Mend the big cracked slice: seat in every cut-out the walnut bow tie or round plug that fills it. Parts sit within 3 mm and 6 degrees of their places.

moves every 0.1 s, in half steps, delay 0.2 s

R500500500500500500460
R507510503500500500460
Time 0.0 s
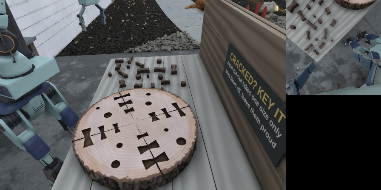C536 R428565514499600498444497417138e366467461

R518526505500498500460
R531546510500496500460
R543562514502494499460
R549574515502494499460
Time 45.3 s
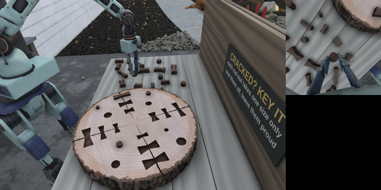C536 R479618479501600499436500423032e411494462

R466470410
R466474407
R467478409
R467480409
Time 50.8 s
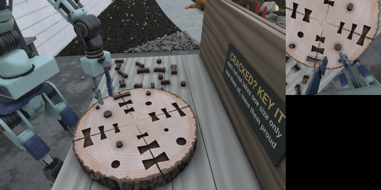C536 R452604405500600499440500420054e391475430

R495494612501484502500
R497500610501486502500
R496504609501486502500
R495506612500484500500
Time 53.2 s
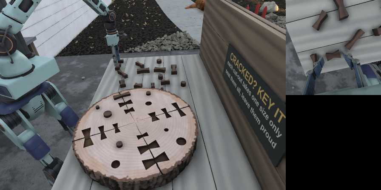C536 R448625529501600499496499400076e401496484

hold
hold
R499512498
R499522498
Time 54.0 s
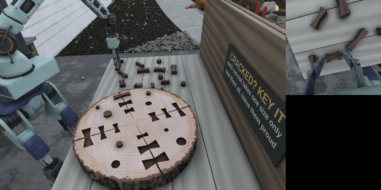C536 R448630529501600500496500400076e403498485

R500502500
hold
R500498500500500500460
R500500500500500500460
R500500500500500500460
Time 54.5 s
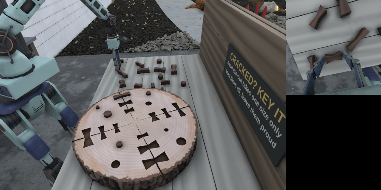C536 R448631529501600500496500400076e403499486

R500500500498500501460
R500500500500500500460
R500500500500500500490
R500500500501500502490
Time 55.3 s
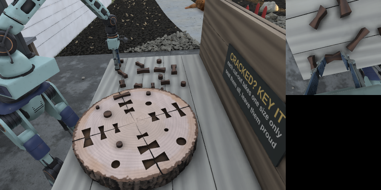C536 R448631529501600500496500400058e403499486

hold
hold
R499480496500502500500
R501460487500504500500
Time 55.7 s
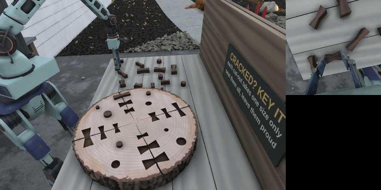C536 R448631529501600500496500400058e403499486

R507446467500510500500
R512442446500516500500
R515444425499522503500
R517450411499526503500
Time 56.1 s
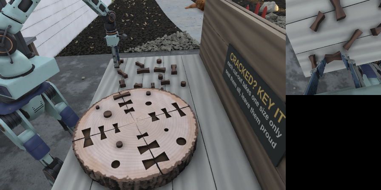C536 R449624525501600500492500400058e401494482

R519462403500528500500
R521470402498530501500
R521474399498530501500
R520478397498530501500
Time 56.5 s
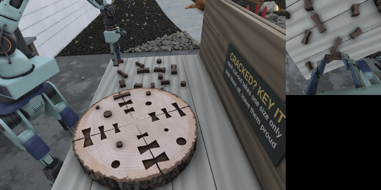C536 R452613507501600500474501403058e397485471

R520482400500530500500
R520486397498530501500
R521490399498530501500
R522492396500530500500
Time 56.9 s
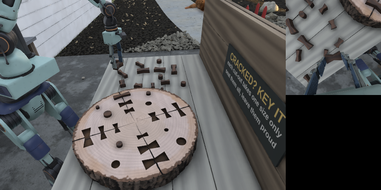C536 R456608485500600500452501412058e395480461

R521492395500530500500
R520494397497530499500
R522498396497530499500
R522502396498530501500
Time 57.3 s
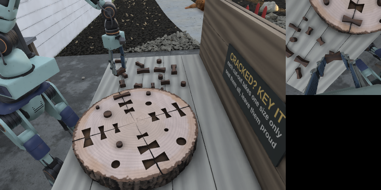C536 R461606462500600501434501425058e396478452

R520504397500530500500
R521506395499530498500
R518510398499528498500
R520514400498526501500
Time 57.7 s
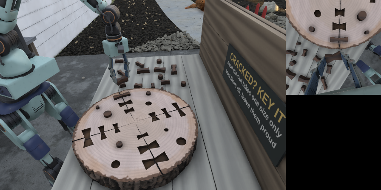C536 R465606439500600500418500442058e399480445

R516518417498522501500
R512520436499516498500
R506518459499510498500
R504514478499506498500
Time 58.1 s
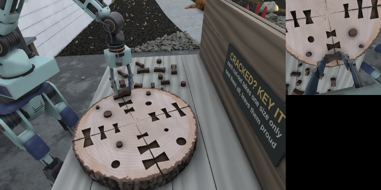C536 R469609418499600500409499459058e404484437

R503510491
hold
R500502500
R500500500
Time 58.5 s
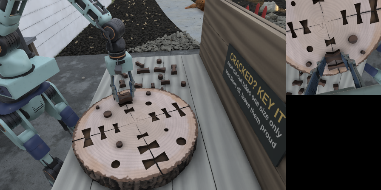C536 R470612412500600499406500465058e407486435

hold
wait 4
R498506497
R497512492
R498512494
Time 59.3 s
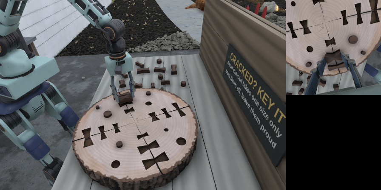C536 R470612412500600499407500464058e407487435

R501510497
R500512500
R500516500
R500520500
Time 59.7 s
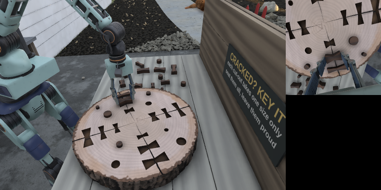C536 R470615411500600499407500464058e408488434

R500516500
hold
R500504500
R500502500
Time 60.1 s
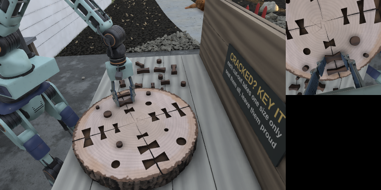C536 R470618411500600499407500464058e409489434

hold
hold
R500502500500500500511
hold
hold
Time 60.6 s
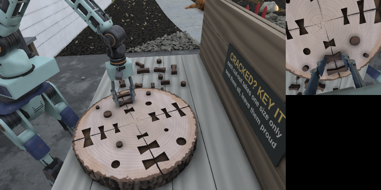C536 R470618411500600499407500464058e409489434

hold
hold
hold
R499482506
R497462517
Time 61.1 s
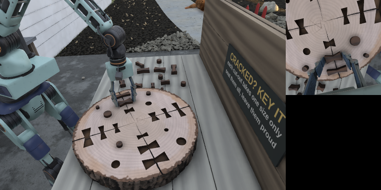C536 R470618411500600499407500464070e409489434

R493456543500502500500
R488462571500504500470
R487478591500506500500
R483492600501508502500
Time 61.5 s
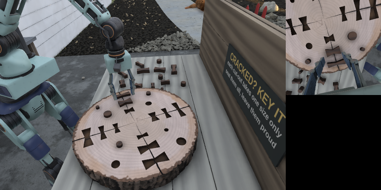C536 R469611417500600499406500465070e405485436

R483504603501508502500
R484512605500508500500
R482520606500508500500
R483526603500506500500
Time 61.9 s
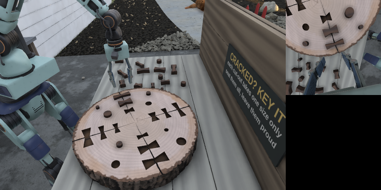C536 R465609439500600499404500471063e401481447

R482534599501506502500
R484540595502506499500
R489540580502506499500
R490540560
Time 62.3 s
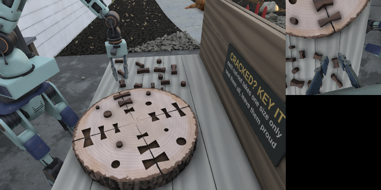C536 R462616462500600499403500476040e401483458

R495536539500502500500
R497528521502502499500
R498518508
R498510501
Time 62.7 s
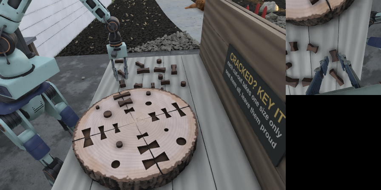C536 R460623473500600499402500478040e403487466

R500504500500500500500
hold
hold
hold
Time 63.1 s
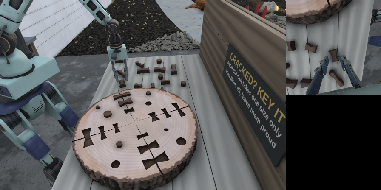C536 R460626474501600500402500479040e404489467

R498512501
R497526502
R497526502
R500516500
R499510498
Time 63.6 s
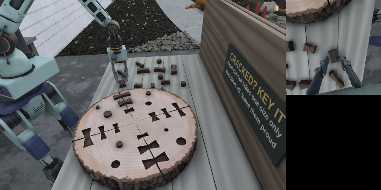C536 R460629474500600500402500479040e406490467

R500506500
hold
hold
R500500500501500502460
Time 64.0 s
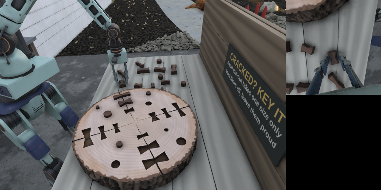C536 R459632474500600500402500479040e407492468

hold
hold
hold
hold
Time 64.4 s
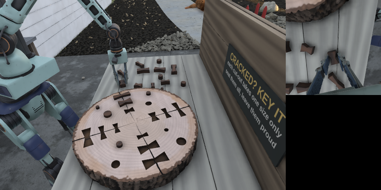C536 R460632474500600500402500479028e407492467

hold
hold
hold
hold
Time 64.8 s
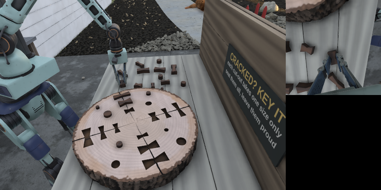C536 R459632474500600500402500479023e407492467

hold
R502478496
R505456489
R514440474
R525434454498498501500
R536434435
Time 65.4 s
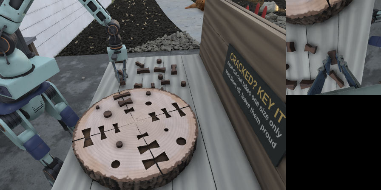C536 R460625473500600500402500479023e405489466

R540442423500498500500
R543454413500496500500
R547462408500496500500
R548470407500496500500
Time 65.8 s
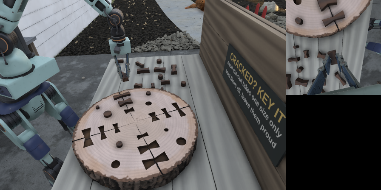C536 R468612457500600500403500477023e402484458

R548474407500496500500
R548480403
R548486403500498500500
R548490400500496500500
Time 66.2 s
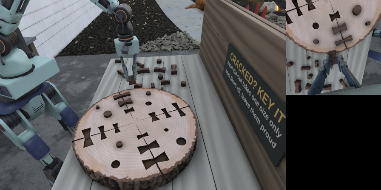C536 R478605437499600500403499474023e406486448

R550494402499496498500
R548500403499496498500
R546506404
R543516403500496500500
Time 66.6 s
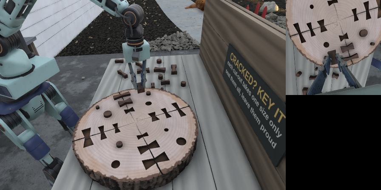C536 R489603415499600500404499472023e413493438

R540524406
R533530420499498498500
R523532441
R514528467
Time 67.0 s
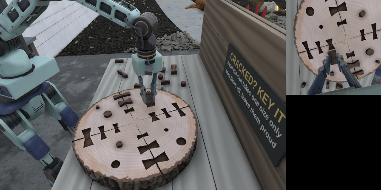C536 R498607394498600500405498470023e421506426

R507522481
R502512492
R501506497
hold
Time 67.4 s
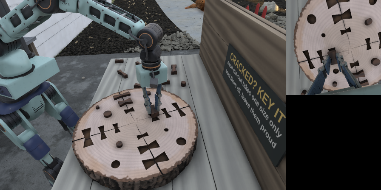C536 R500612387499600500405499469023e424515420

hold
hold
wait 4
R499506496
R501512490499500498500
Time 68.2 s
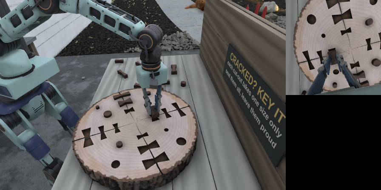C536 R500613387499600500405499469023e425515420

R500512493
R501510497
R500512500
R500516500
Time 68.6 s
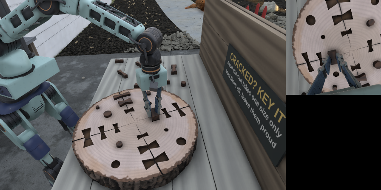C536 R500615386499600499405499469023e425516419

R500520500
R500518500
R500508500
R500504500
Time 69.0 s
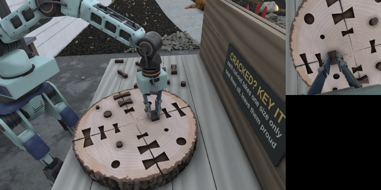C536 R500618386500600499405499469023e425518419

R500502500
hold
hold
R500502500500500500511
hold
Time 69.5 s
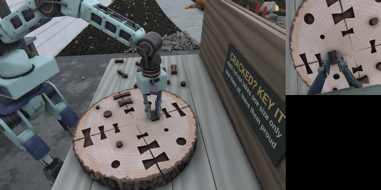C536 R500618386500600499405499469023e425518419

hold
hold
hold
hold
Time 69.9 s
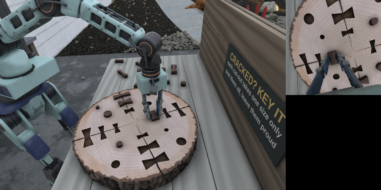C536 R500618385500600499405499469033e425518419

R498488511500496500500
R495472525500492500500
R491462547500484500500
R485462568501478502507
R480468586501472502500
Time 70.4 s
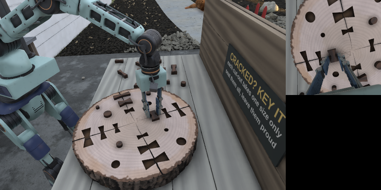C536 R500616388500600499406500467034e424514421

R479476594500470500500
R478482597500470500500
R478488599500468500500
R479492601501468502500
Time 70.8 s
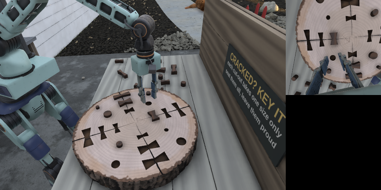C536 R496609405500600499414500449041e420503429

R479496598501470502500
R479502598500470500500
R476508601500468500500
R478514597500468500500
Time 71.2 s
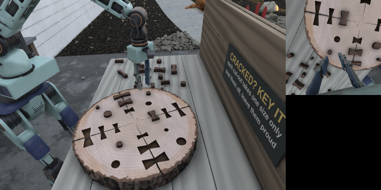C536 R492607425500600499427500432041e415495439

R479524594501470502500
R479534591501472502500
R482546584500474500500
R488552564502480499500
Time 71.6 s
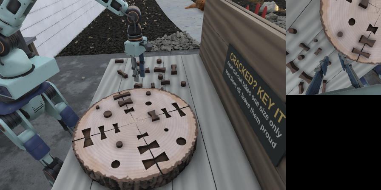C536 R487609446501600499445499416041e413493447

R491552540502486499500
R495544521
R498534511500498500500
R499520503
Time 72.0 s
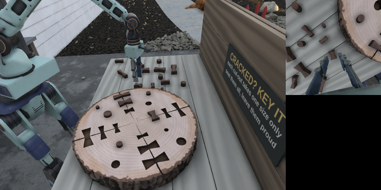C536 R484621463501600499462500408041e415497453

R500510500
hold
hold
hold
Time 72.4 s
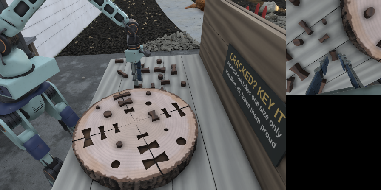C536 R483626465501600499463499407041e417499454

R499514498500498500500
R499526498
R499526498
R500516500502500499500
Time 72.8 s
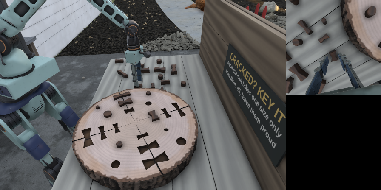C536 R483628464501600499463500407041e417500454

R500508500
R499506498
hold
hold
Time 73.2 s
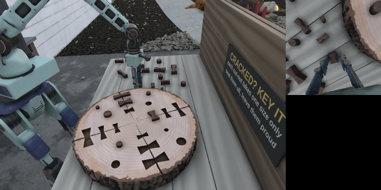C536 R483631464501600500463500407041e419502454

R500500500500500500460
hold
hold
hold
